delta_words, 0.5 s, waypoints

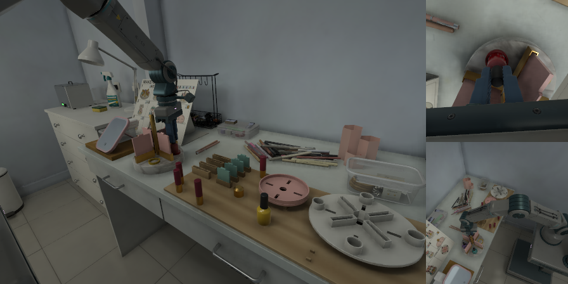R -160 256 695, 0 100 0, -29 0 -96, 15. Base. Camera 349, -2 37 93, 100 7 0

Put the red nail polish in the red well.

R right 0 tipaway 0 open 20 B500500500
